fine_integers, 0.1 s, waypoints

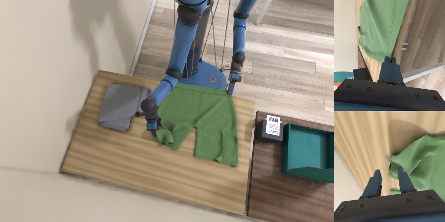R 398 -608 126, 36 -9 -93, -71 62 -33, 39. L 391 -53 13, 62 -60 -50, -36 35 -86, 3. Base. Camera 679 -681 1280, -29 15 -94, 51 86 -2
39821,-60812,12605,-12114,25565,-3389,3925,39075,-5290,1326,-9481,22392,-12863,319,0,0,0

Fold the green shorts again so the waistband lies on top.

39411,-61499,12405,-10498,25721,-3157,4225,39032,-5192,1335,-9524,22326,-12877,308,-31,2,-5
